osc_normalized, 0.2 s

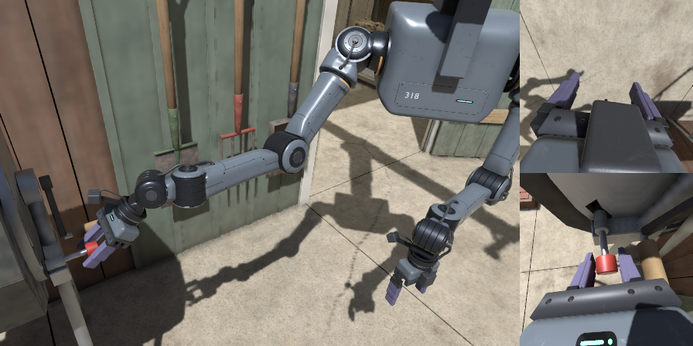R 602 -768 760, 44 -61 -66, -70 -69 17, 42. L 392 -15 584, 0 -2 -100, 58 -82 1, 94. Base. Camera 1106 -303 1389, -82 -14 -56, -20 98 4

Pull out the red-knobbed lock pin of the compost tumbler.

[-0.004, 0.002, 0.001, -0.011, 0.010, -0.002, 1.00, 0.000, 0.000, 0.000, 0.000, 0.000, 0.000, -1.00, 0.000, 0.000, 0.000]
